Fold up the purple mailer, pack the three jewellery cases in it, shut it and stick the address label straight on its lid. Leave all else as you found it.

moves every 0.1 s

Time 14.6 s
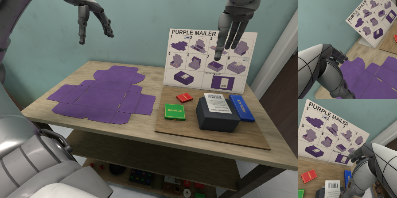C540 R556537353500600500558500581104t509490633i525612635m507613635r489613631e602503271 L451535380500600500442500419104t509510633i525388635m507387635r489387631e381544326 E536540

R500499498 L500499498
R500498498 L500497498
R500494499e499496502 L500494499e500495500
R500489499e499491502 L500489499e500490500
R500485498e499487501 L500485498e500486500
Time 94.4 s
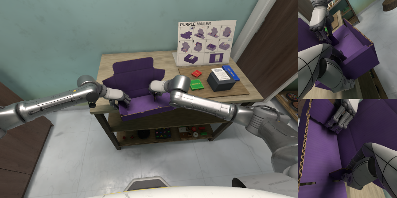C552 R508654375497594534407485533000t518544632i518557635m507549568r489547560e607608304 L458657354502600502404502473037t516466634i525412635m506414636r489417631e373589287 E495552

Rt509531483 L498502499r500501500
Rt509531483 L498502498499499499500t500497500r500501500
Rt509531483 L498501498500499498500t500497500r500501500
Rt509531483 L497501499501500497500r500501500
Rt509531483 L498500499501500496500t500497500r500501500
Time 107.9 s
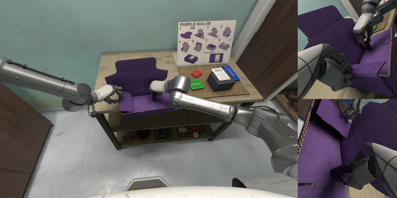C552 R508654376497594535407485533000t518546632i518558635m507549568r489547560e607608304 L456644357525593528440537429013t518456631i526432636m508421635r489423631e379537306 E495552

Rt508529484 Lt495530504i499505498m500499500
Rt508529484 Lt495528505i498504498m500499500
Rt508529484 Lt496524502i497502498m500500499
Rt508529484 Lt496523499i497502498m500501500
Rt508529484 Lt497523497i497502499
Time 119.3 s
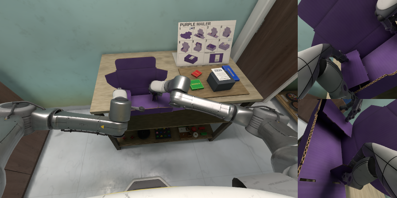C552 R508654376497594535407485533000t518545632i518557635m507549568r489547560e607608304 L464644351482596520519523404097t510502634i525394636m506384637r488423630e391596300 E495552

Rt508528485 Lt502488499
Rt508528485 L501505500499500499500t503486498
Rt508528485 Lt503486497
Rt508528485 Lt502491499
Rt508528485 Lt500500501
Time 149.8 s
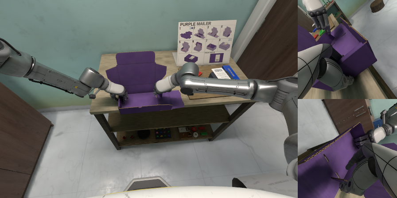C553 R517646372496589546403508476021t514525634i517577635m507547580r489543571e616581314 L457659365499600506401500489004t517460634i525439635m507439636r489439631e394545316 E495552

R493473482498507505500 Lt500483493r500503499
R487476477497513509500 Lt500483493
R481479474497517512500 Lt500483494i499508497
R477483473497519514500 Lt500483494
R473490476497521515500 Lt500482494
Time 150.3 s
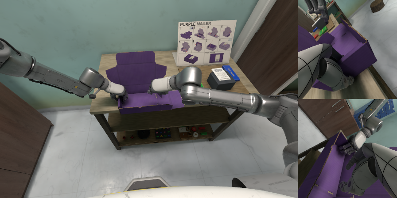C553 R508634360490590542401487504021t514525634i517577635m507547580r489543571e618592306 L457659365499600506401500489004t517460634i525439635m507439636r489440631e394545317 E495552

R469496479497521515500 Lt500482494
R466499482497521515500 Lt500482493
R464502483497522515500 Lt500482493
R464503483497522515500 Lt500483493r500504498
R464503483497522515500 Lt500483493
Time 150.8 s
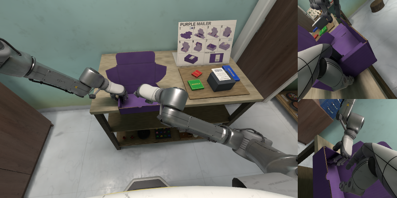C553 R491634351482590541416465540021t514525634i517577635m507547580r489543571e597626288 L457659365499600506401500489004t517460634i525439635m507439636r489440631e394545317 E495552

R464503483497522515500 Lt500483493
R464503483498522515500 Lt500482494r500503499
R465503484498521514500e443526461 Lt500482494
R467505485498519512500e457513476 Lt500482494
R472510489498514509500e471506488 Lt500483493
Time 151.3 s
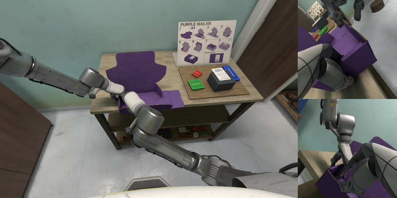C553 R471637343475586544452450572021t514525634i517577635m507547580r489543571e567643267 L457659366499600506401500489004t517460634i525439635m507439636r489440631e395545317 E495552

R478514494499508506500e485502497 Lt500483493
R484518499500503503500e495499506 Lt500483493
R488519501e498499505 Lt500483494
R494512501e498499502 Lt500483494
Re500499501 Lt500483494
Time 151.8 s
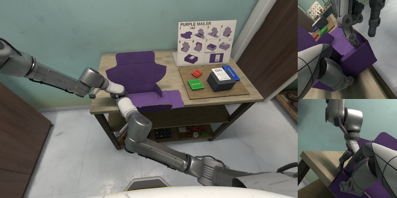C553 R464645343474586544458448575021t514525634i517577635m507547580r489543571e563644267 L457659366499600506401500489004t517460634i525439635m507440636r489440631e395545317 E495552

Lt500483494
Lt499482494
Lt499482494
Lt499482493
Lt499483493
R502499500 Lt499483493
Lt499483493
R501499499 Lt499483494
Lt499483494
Lt499483494
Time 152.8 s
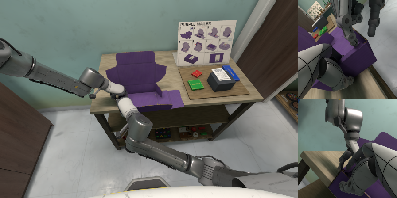C553 R464645343474586544458448574021t514525634i517577635m507547580r489543571e563644267 L457659366499600506401500489004t517460634i525439635m507440636r489440631e395545317 E495552

R501499501 Lt499483494
R501500505500499500500 Lt499483494
R501500508500498500500 Lt499483494
R502500509500498500500 Lt499483494
R502501507 Lt499483494
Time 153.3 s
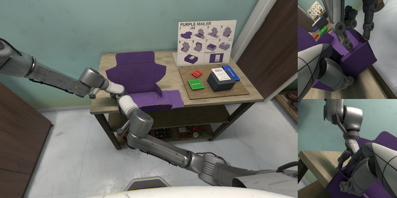C553 R464645347473586544456449573021t514524634i517577635m507547580r489543571e564643270 L457659366499600506401500489004t517460634i525439635m507440636r489440631e395545317 E495552

R501505503 Lt499483494
R500508500t500504500i500498500 Lt499483493
R501511499500500500500t501508499i501494499m500500498r500501498 Lt499482493
R501512500t501507499i501493499m500500497r500500497 Lt499482493
R501511501t500506499m500500496r500500497 Lt499483494
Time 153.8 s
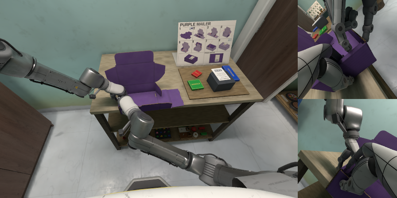C552 R464646347471584545456446572019t515529634i516580635m507547578r489544569e564643269 L456660366499600507401500489004t517460634i525439635m507440636r489440631e394546317 E495552

Rt500504499m500500497r500500497 Lt499483494
Rt500503499m500500497r500501498 Lt499483494r500503498
Rt500503499r500501498 Lt499483494
Rt500503499 Lt499482493
Rt500503499 Lt499482493r500502499
Rt500503499 Lt499491497i499504498m500503498r500501500
R500510501497500498500t500502500 Lt500501500i500501500m500501500r500500501
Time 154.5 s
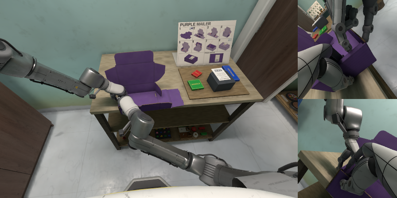C552 R464646347471584546457446572018t515530633i516580635m507547574r489544566e564643269 L456660366499600507401500489005t517460634i525439635m507440636r489440630e395546317 E495552

Rt500502500 Li500499500m500499500r500499500
Rt500502500
Rt500502500 Lt500500499i500499500m500498500r500498499
Rr500500501 Li500498500m500498500r500498500
Lt499504500i500495500m500495500r500495500
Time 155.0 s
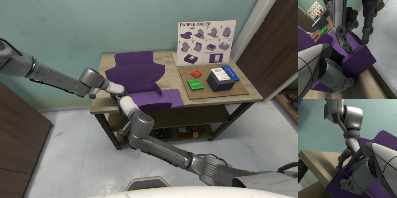C552 R464647348471584546456446572017t515531633i516580635m507547574r489544566e564643269 L457659366499600506401500489009t516463634i525438635m507438636r489438630e395546318 E495552

Lt499509500i500491500m500490500r500491501
Rt499501499 Lr500491501
Rt499501499r500500499 Lt499504500
Lr500497500
Rt499501500
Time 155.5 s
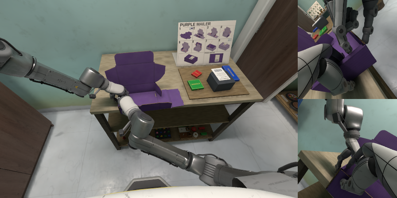C552 R464647348471584546456446572017t515531633i516580635m507547574r489544566e564643269 L457659366499600506401500489026t515471634i525429635m507428636r489428631e395546318 E495552

Rt499501500
Rt499501500
Rt499501500 L500491500500499500500
Rt499501500 L499474500500498500500
Rt499501500 L498463501500497500500
Rt499501500 L497460501500497500500
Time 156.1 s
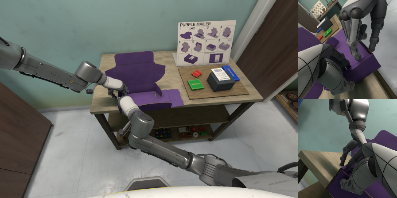C552 R464647348471584546456446572017t515531633i516580635m507547574r489544566e564643269 L456648367499600507401500486026t515471634i525429635m507428636r489428631e393537316 E495552

Rt499501500 L490467501500497499500
Rt499501500 L478480501499496497500
L466492502500495495500
L458499503500494494500
L455502503500494493500
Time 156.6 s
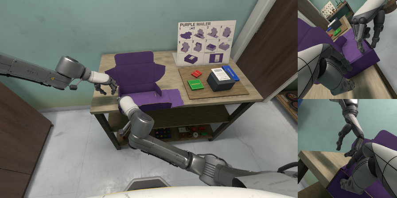C552 R464647348471584545456446572017t515531633i516580635m507547574r489544566e565643269 L440640368506600507403508477026t515471634i525429635m507428636r489428631e382532308 E495552

L456503504501495493500
L462506510500496494500e483520487
Rm500500499 L473508522498498494500e497527500
L482512532497501494500e510536513
R501509502 L488514539497502494500e523542521
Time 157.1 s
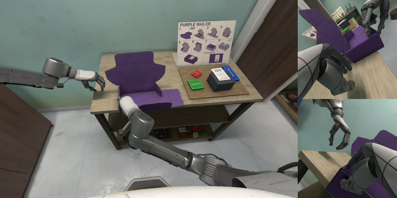C552 R464647348471584545456446572017t515531633i516580635m507547573r489544566e565643269 L424644378519598505406519473026t515471634i525429635m507428636r489428631e377545305 E495552

Rr500500499 L497514536497502495500e529542522
Rt499501499 L507510528498502496500e528538518
Rt499501499 L518507518498502498500e525528514
Rt499501500 L527505510498502499500
Rt499501500 L533504506499502500500
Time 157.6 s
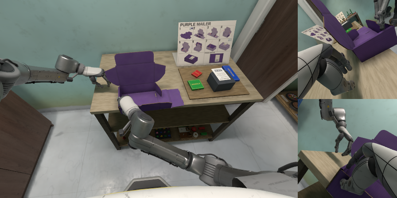C552 R464646348471584545456446572017t515531633i516580635m507547573r489544565e565643269 L432649389525597499406524477026t515471634i525429635m507428636r489428631e390562314 E495552

Rt499501500r500500501 L534503505499502500500
Rt499501500 L534502504499501500500
Rt499501500m500500501 L534503504498501500500
Rt499501500 L526502503
L512501501500501500500
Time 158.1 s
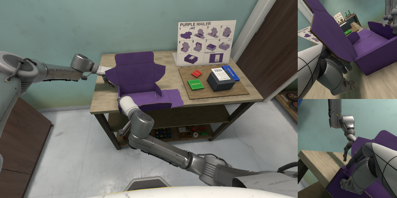C552 R464646348471584545456446572017t515531633i516580635m507547574r489544566e564643269 L447651392525597496405523478026t515471634i525429635m507428636r489428631e400565319 E495552

Rt499501499
Rt499501499
Rt499501499m500500499
Rt499501500
Rt499501500 L501500500
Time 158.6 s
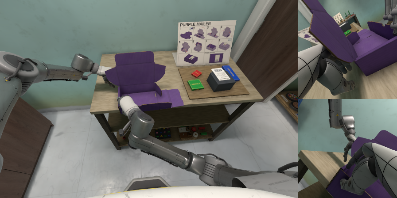C552 R464646348471584545456446572017t515531633i516580635m507547573r489544566e564643269 L448651392525597496405523479026t515471634i525429635m507428636r489428631e400565319 E495552

Rt499501500m500500501 L501500501
Rt499501500
Rt499501500
Rt499501500
Rt499501500
Rt499501500
Rt499501500 L502498496
L504497492
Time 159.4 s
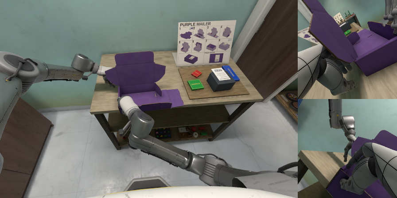C552 R464646348471584545456446572017t515531633i516580635m507547574r489544566e565643269 L448650391525597496405523479026t515471634i525429635m507428636r489428631e400564319 E495552

Rm500500499 L504496490
Rt499501499 L504496490500501499500
R500510501499500498500t499501499 L503497493
R500510500500500499500t499501499 L502498496
R500510500500500499500t499501500 L502499496
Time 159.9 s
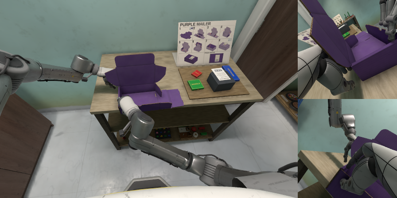C552 R464647347470583547457444571016t515531633i516580635m507547574r489544566e565643268 L450649387525597496405524480026t515471634i525429635m507428636r489428631e396561317 E495552

R500510500501500498500t499501500 L502499495
R500510500501500498500t499501500 L501499495t500499501
R500511500500500499500t499500500m500500501 L501499495
R500511501t499500500
R500512501t499500500 Li501499501
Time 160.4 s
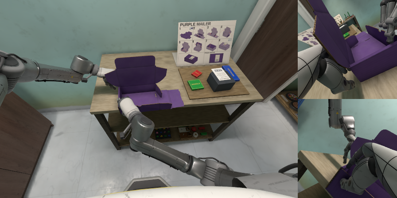C552 R464647347470581551457441568016t516532633i516581635m507547574r489544566e565644266 L450649386525597496405524479025t515470635i524429635m507428636r489428631e394560316 E495552

R500512502t499500500 Lt500500499
Rt499500500
R500511502497501498500t499500500 Lt500501499
Rt499500500
Rt499500500r500500501
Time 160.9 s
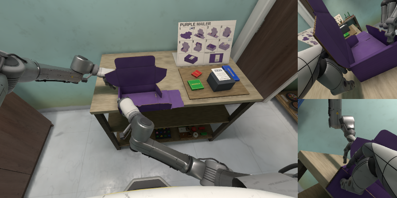C552 R464647347469580551457440568017t516532633i516582635m507547574r489544566e565644265 L450649386525597496405524479026t515471634i524429636m507428636r489428631e394560317 E495552

Rt499500500
Rt499500500 L499500499t500502500i502497499m499499499r500498500
Rt499500500m500500501 L491501507500501500500t499506500i502493499m499495499r500494500
R501509501t499500500r500500501e501498507 L481501515500502501500t499508500i502488499m500492500r500492500
R503498497t499500500e503498508 L469497511501501502500i500492500
R505487493t499500500m500500501e504498507 L462495501502499503500i499497500
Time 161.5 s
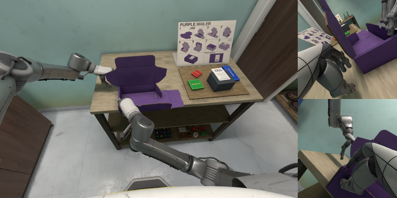C553 R464647346470581550457441569016t516531633i516581635m507547575r489544567e565644266 L442649390524597496405523481042t514478634i526418635m507421635r489420631e396563317 E495552

R508479491498499498500t499501500 L457492493502497504500m500499500
R515477494499497499500t500503500i500495500 L459490488502496505500
R529485506500493500500t500505499i500495499 L474487479503494506500i499501501
R541494519499489500500t500497501i499502501m500500505r500499504 L491485470503492506500
R547498525499487500500t500499501i499500501e566470532 L506481462503491506500i500501500
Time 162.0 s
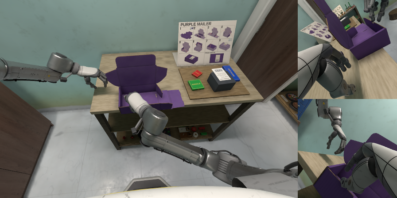C553 R476639348467582546449443565008t516534633i517569634m507547577r489544568e582639273 L425643381515599503405515472043t514479634i525419636m507420635r489420631e380549306 E495552

R545499523499488500500t500499502e562467529 L515481461503490505500
R526499513t500502501i499497501e535479516 L511488475502494503500
R508499503t500503500i500496500 L504496491
Rt501510498i501490498m500500499r500500499
Rt502522493i504479493m500500497r500500497
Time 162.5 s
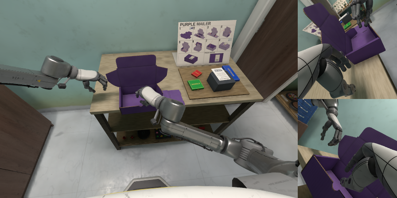C553 R487639355462583541442444559005t516536634i517566635m507547580r489543571e598630281 L428639371509599507408511464043t514479634i525420635m507420635r489420631e371540298 E495552

Rt499500500i500499500m500501500r500500501
Ri499506502m500500501r500500501
R511499504500497500500 L508495492501498501500
R530498516500491500500t499495501i499504501 L521490480502494503500
R545498525500488500500 L534489477502491504500
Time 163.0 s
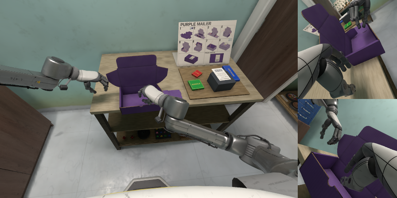C553 R493639358460583539438444556004t516536634i517565635m507547580r489543571e606624284 L433637367507599508409510460043t514479634i525420635m507420635r489420631e371537296 E495552

R550498526499487500500 L543494486501491503500
R550499526499486500500 L547498495499492502500
R549499527499486500500 L548501500499493502500
R546501526499488500500 L548502502499493501500
R541503523499490500500 L549502501499493501500
